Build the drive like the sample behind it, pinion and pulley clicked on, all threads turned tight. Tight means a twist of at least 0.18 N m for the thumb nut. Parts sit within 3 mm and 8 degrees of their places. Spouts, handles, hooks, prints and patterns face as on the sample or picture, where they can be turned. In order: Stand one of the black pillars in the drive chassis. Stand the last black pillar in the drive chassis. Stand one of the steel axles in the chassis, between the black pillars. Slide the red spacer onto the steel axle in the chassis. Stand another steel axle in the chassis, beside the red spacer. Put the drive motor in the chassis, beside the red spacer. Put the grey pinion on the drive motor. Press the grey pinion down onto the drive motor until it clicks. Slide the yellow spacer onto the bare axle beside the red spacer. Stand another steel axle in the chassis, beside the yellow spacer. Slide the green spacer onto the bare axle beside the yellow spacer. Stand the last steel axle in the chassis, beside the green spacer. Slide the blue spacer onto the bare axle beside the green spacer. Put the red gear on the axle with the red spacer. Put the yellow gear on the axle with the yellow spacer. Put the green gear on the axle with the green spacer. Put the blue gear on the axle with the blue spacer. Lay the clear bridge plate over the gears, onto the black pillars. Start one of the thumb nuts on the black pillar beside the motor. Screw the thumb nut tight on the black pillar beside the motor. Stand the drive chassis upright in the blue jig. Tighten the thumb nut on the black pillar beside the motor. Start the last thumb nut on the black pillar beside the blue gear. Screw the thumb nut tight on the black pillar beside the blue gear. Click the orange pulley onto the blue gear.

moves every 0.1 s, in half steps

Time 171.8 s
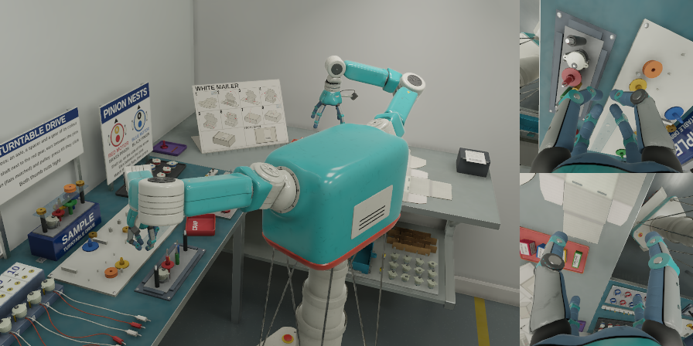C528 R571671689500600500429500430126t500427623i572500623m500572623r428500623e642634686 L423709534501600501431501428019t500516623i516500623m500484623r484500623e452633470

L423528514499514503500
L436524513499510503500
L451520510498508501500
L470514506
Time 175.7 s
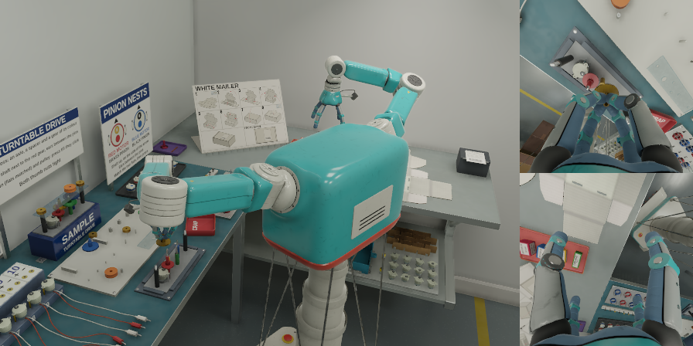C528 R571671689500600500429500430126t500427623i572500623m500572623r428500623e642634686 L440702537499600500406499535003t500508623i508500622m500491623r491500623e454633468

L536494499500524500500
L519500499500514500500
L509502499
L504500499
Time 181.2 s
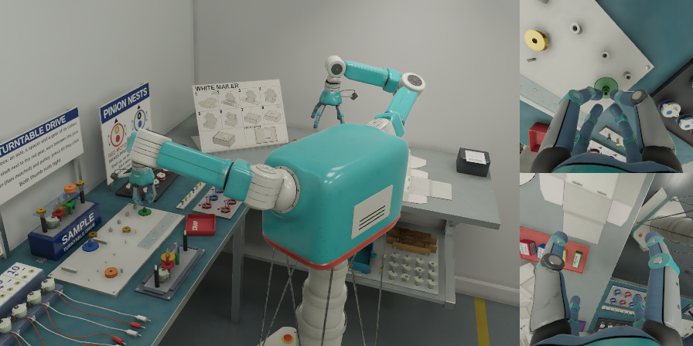C528 R571671689500600500429500430126t500427623i572500623m500572623r428500623e642634686 L409718610501600500407500537019t500516623i516500623m500484623r484500623e432640545

hold
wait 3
L501504497
L501514497
L501524497
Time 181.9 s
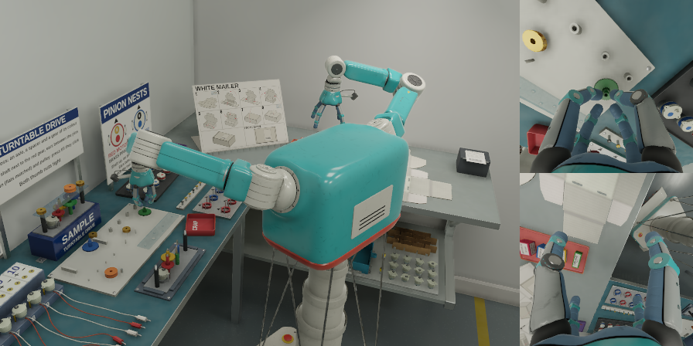C528 R571671689500600500429500430126t500427623i572500623m500572623r428500623e642634686 L409720610500600500407500537019t500516623i516500623m500484623r484500623e432641545

L502526499t500496500i497500500m500504500r504500500
L502522499t500495500i496500500m500505500r505500500
L502514499m500505500r505500500
L502506499t500495500i496500500m500505500r506500500
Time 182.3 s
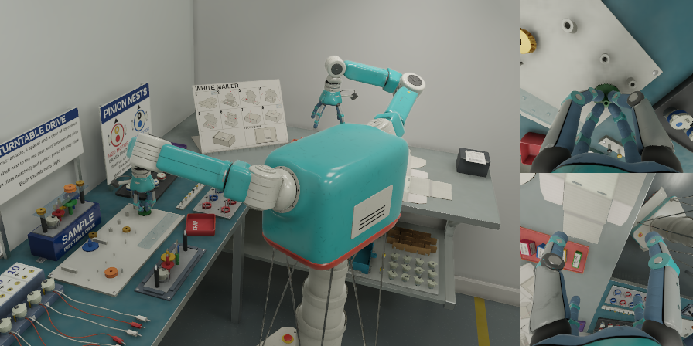C528 R571671689500600500429500430126t500427623i572500623m500572623r428500623e642634686 L409725610500600500407500537011t500512623i513500623m500487623r488500623e431643546

Lt500495500i496500500m500505500r506500500
Lt500495500i496500500m500505500r506500500
Lt500501500i495500500m500501499r503500499
Lt500496498i496500498m500506497r506500497
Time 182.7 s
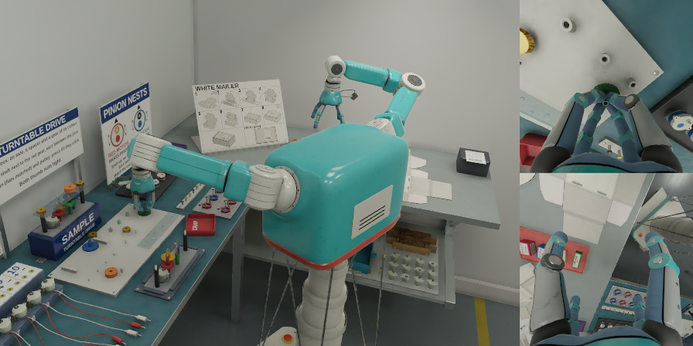C528 R571671689500600500429500430126t500427623i572500623m500572623r428500623e642634686 L409725610500600500407500537006t500509624i511500624m500490624r491500625e432644546

Lt500490494i487500492m500516491r515500491
Lt500483490i479500485m500523485r523500484
Lt500483489i478500484m500525483r525500482e495512493
Re500500500 L502498499e493528486
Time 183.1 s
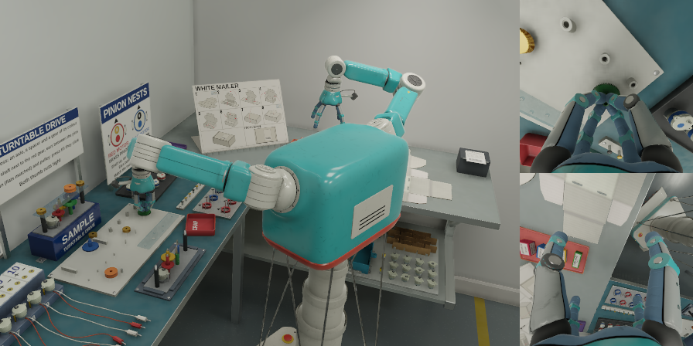C528 R571671689500600500429500430126t500427623i572500623m500572623r428500623e642634686 L409725610500600500407500537003t500508623i509500622m500491623r492500623e431644546

L502498499t500488493i486500492m500517490r518500489e491538484
Li486500492e493540483
Le494542485
Li485500491e495546486
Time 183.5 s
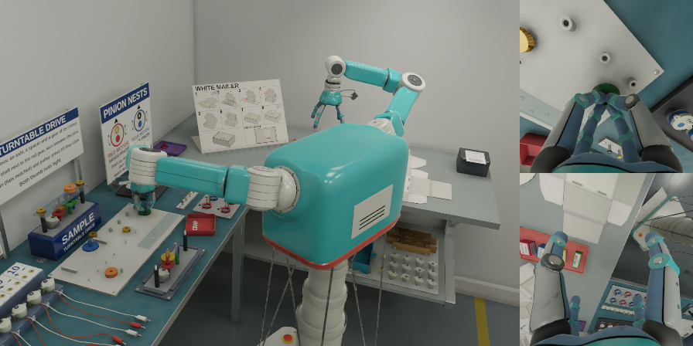C528 R571671689500600500429500430126t500427623i572500623m500572623r428500623e642634686 L409725610500600501407500537003t500508623i509500622m500491623r492500623e430653542

Le498546489
L503498501e500544493
L503498501e502544496
Le503546498
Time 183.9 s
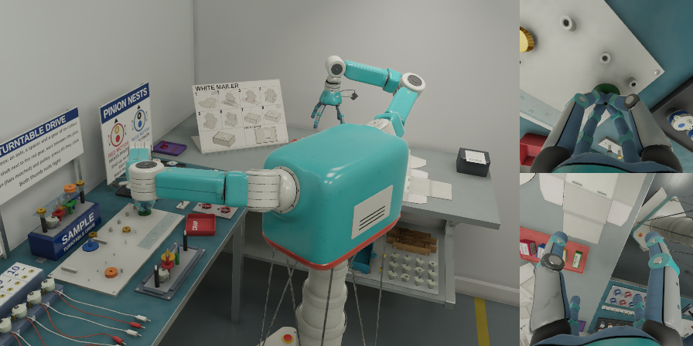C528 R571671689500600500429500430126t500427623i572500623m500572623r428500623e642634686 L409725610500600501407500536003t500508623i509500622m500491623r493500623e430662540

Le505542497
Le507546500
Le509548503
L502494499e508536504
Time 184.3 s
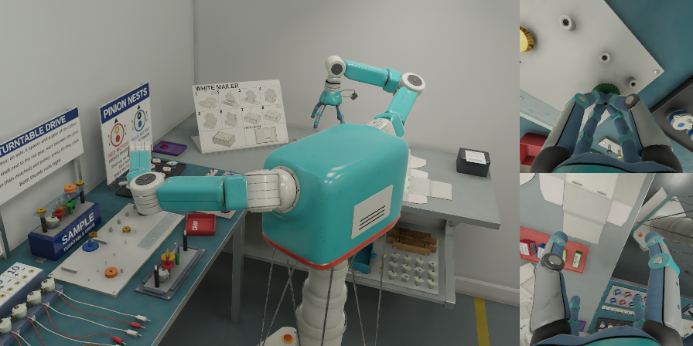C528 R571671689500600500429500430126t500427623i572500623m500572623r428500623e642634686 L409725610501600501407500536003t500508623i509500622m500491623r492500623e431672540

L502482499
L508470490
L523462467
L538462442
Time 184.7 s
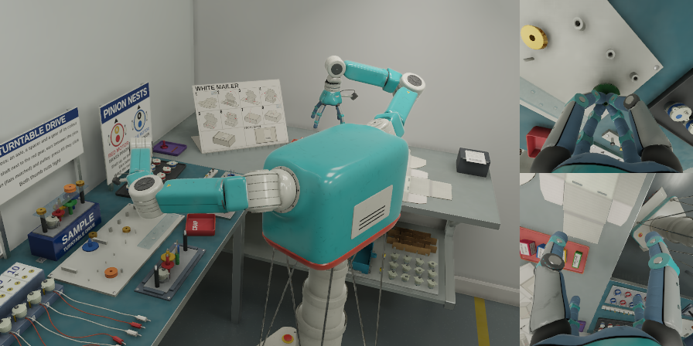C528 R571671689500600500429500430126t500427623i572500623m500572623r428500623e642634686 L411720607500600501407500536003t500508623i509500622m500491623r492500623e430672536

L547466424
L553472418t500486491i483501489m500520487r520501487
L555474414t500485490i481501487m500522485r522501485
L556474413t500483489i479501486m500524484r524501483
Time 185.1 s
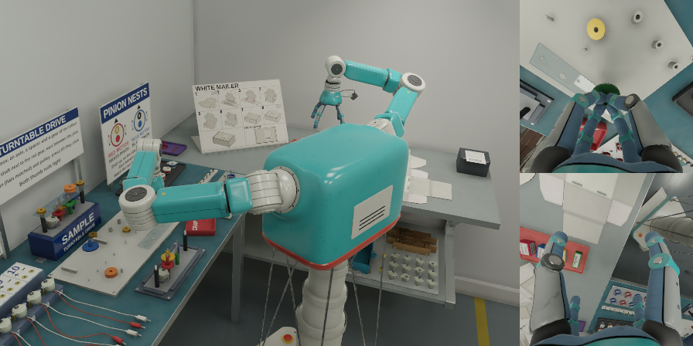C528 R571671689500600500429500430126t500427623i572500623m500572623r428500623e642634686 L421714590499600501407499536003t500507623i509500622m500491623r493500623e429670517

L556474413i479501486m500524483r524501483
L555474414i480501486r524501483
L555474414i480501486r524501483
L555474414
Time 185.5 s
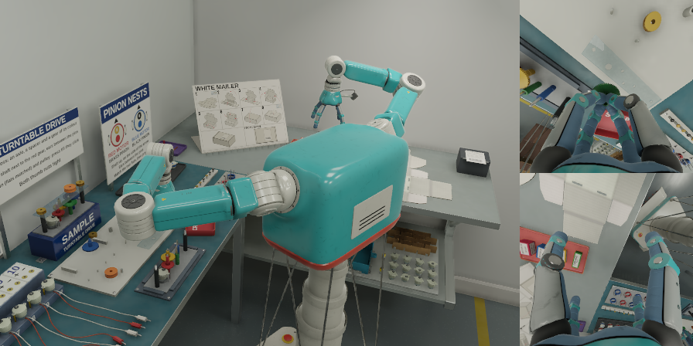C528 R571671689500600500429500430126t500427623i572500623m500572623r428500623e642634686 L433709571499600501407499536003t500507623i508500622m500491623r493500623e431663498

L555474414499500498500
L553474415t500485490i482501488m499522485r522501484
L553474418i481501488r523501484
L548478425t500484489i480501487m499524483r524501483
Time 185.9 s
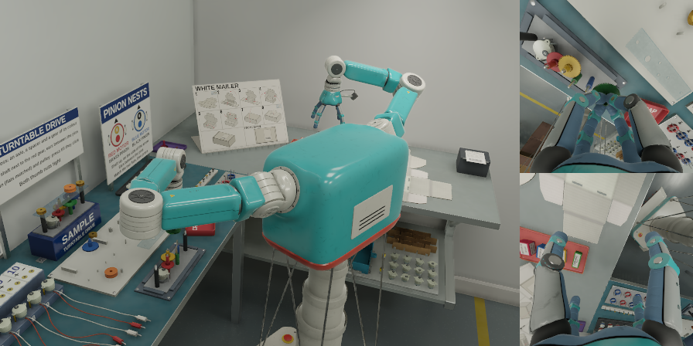C528 R571671689500600500429500430126t500427623i572500623m500572623r428500623e642634686 L444704553499600500407499536003t500507623i508500622m500491623r493500623e440648480

L541482436t500485490i482501488m499522485r522501484
L529490451t500488493i487501492m499517489r517501489
L517498471i487501492m499517489r517501489e541432489
L507502485i486501492m499518489r517501489e523458501
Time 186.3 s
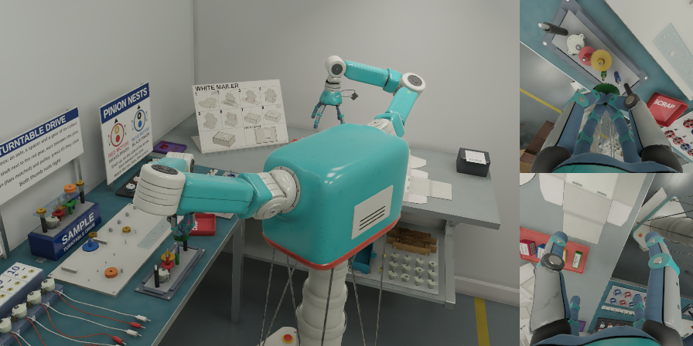C528 R572671689500600500429500430126t500427623i572500623m500572623r428500623e642634686 L451703542499600500407499537003t500508623i509500622m500491623r493500623e452628473

L503502493i486501492m499518489r517501489e511476505
Le503488505
hold
hold
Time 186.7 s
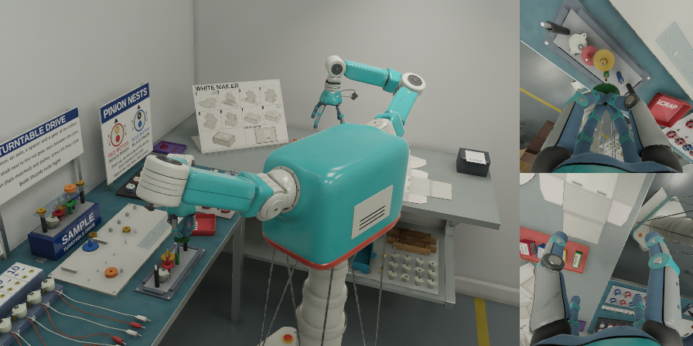C528 R571671689500600500429500430126t500427623i572500623m500572623r428500623e642634686 L451703542500600500407500537003t500508623i509500622m500491623r493500623e453624474

hold
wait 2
L495504496
L485512493501500502500
L483516492503500501500
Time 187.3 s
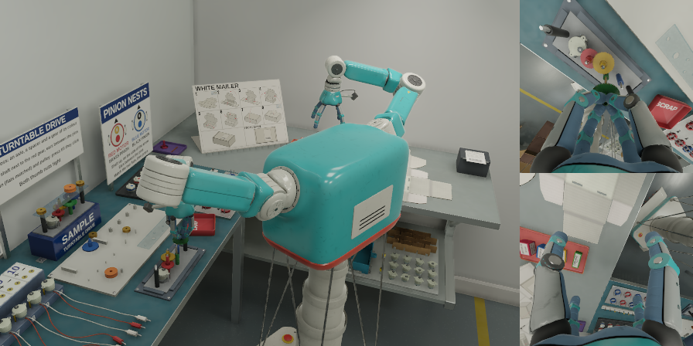C528 R571671689500600500429500430126t500427623i572500623m500572623r428500623e642634686 L450705541499600500407499537003t500508623i509500622m500491623r493500623e454624474

L484516491503500501500
L491514494
L495512496
L499514498
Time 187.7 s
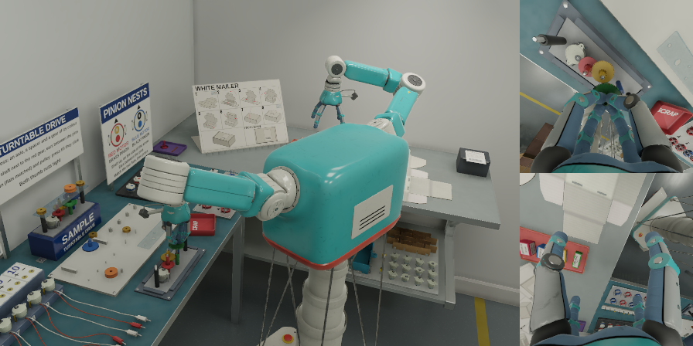C528 R571671689500600500429500430126t500427623i572500623m500572623r428500623e642634686 L447708540499600502407499537003t500508623i509500622m500491623r493500623e454624474

L502518499
L503522501
L503524501i486501492m499517489r517501489
L503520501i486501492m499517489r517501489
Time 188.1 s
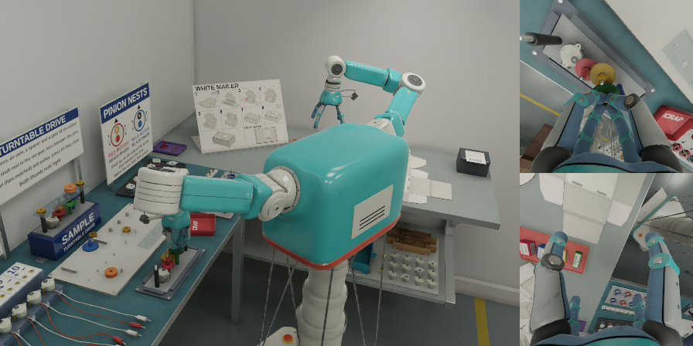C528 R571671689500600500429500430126t500427623i572500623m500572623r428500623e642634686 L447713540499600502407499536003t500508623i509500622m500491623r493500623e451631473

L502512499t500491494i489501494m499513492r513501492
Lt500497499i496500499m500505498r505500498
Lt500501500i501500500m500499500r499500500
Lt500502500i502500500m500498500r498500500
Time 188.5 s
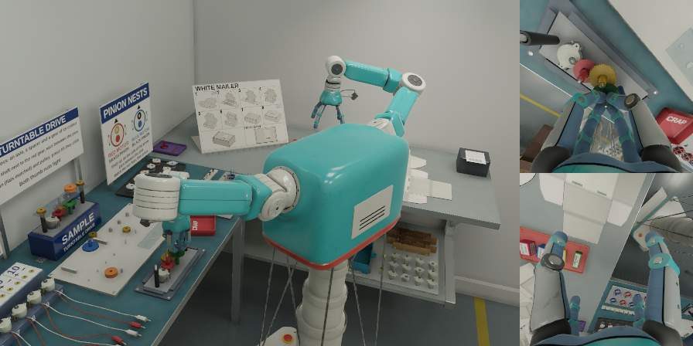C528 R571671689500600500429500430126t500427623i572500623m500572623r428500623e642634686 L448715540499600502407498536005t500509624i510500623m500490624r492500624e450633472

Lt500503499i503500499m500497499r497500499
Lt500504500i504500500m500496500r496500500
Lt500506500i507500500m500494500r493500500
Li504500501m500496500r494500500
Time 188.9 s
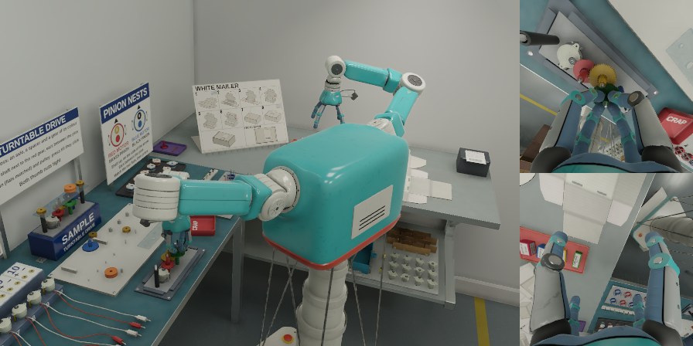C528 R571671689500600500429500430126t500427623i572500623m500572623r428500623e642634686 L448715540499600502407498536013t500513623i514500622m500486623r487500623e450633472

Lr496500500
Lm500499500
hold
hold
L500484500
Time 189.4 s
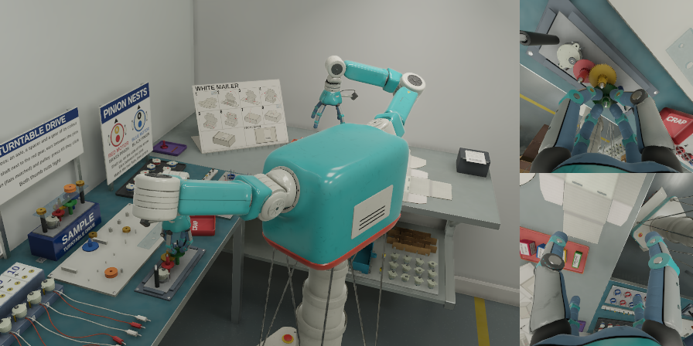C528 R571671689500600500429500430126t500427623i572500623m500572623r428500623e642634686 L448715540499600502407498536019t500516623i516500623m500484623r484500623e450633472

L497470499
L481452504500492500500
L458444510500484500500
L428464518500476500500
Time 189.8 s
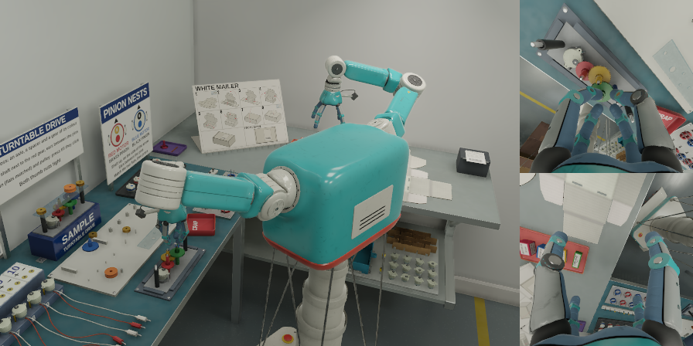C528 R572671689500600500429500430126t500427623i572500623m500572623r428500623e642634686 L443706541499600502405498531019t500516623i516500623m500484623r484500623e452626473

L405492524500468500500
L393512525499464498500
L394514527499462498500
L399512526498462501500
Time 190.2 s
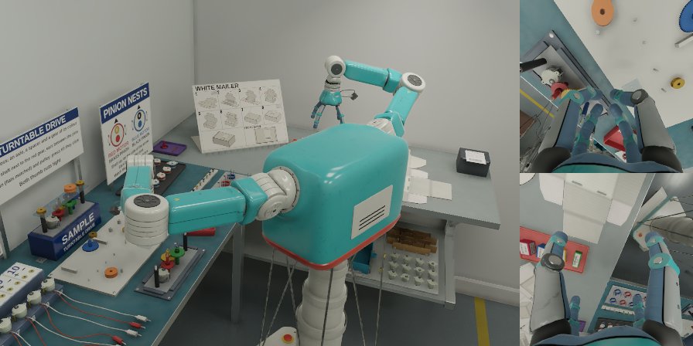C528 R571671689500600500429500430126t500427623i572500623m500572623r428500623e642634686 L422707547501600501400500506019t500516623i516500623m500484623r484500623e442652476

L401512525498460501500
L398514524498460501500
L396514525498462501500
L396512525499464503500
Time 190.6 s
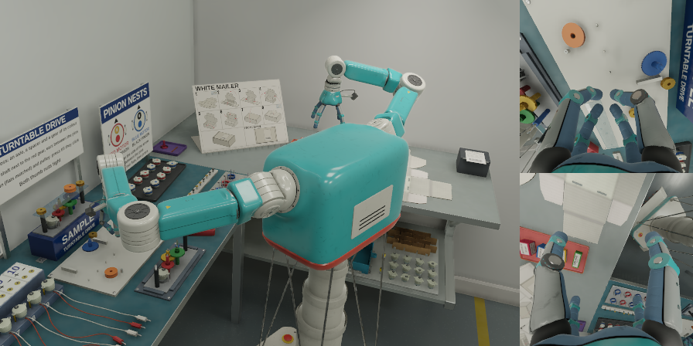C528 R571671689500600500429500430126t500427623i572500623m500572623r428500623e642634686 L400710552501600500403501477019t500516623i516500623m500484623r484500623e435663489

L399510523499466503500
L413510519499472503500
L431512516499478503500
L455512509501486502500
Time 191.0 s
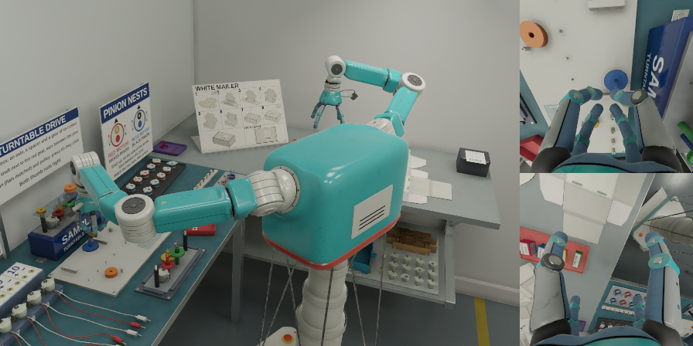C528 R571671689500600500429500430126t500427623i572500623m500572623r428500623e642634686 L382713557501600500410501457019t500516623i516500623m500484623r484500623e430668504

L478508503501494502500
L492504498
L497500499
hold
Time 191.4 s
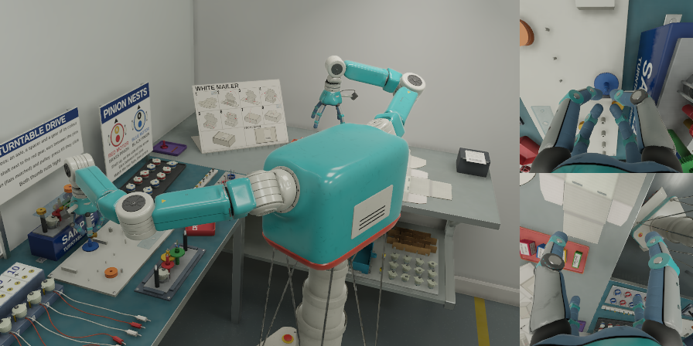C528 R571671689500600500429500430126t500427623i572500623m500572623r428500623e642634686 L378715558501600501411501455019t500516623i516500623m500484623r484500623e430668507

L500498500
hold
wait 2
L501504497
L499514496
